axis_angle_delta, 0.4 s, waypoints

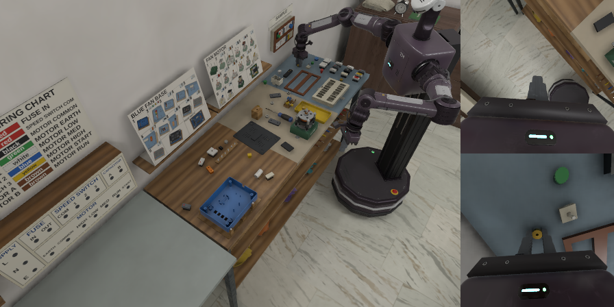R 438 -642 15, 0 0 -100, -50 87 0, 19. L 512 373 238, 20 7 -98, -7 -99 -8, 0. Base. Camera 1092 1354 1440, -3 -65 -76, -99 12 -6

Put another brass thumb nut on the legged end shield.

right position: 0.2 1.9 4.9; rotation: -0.46 -0.89 -0.01 0.1; gripper: 0.0
left position: 0.0 0.0 0.0
base: 0.0 0.0 0.0
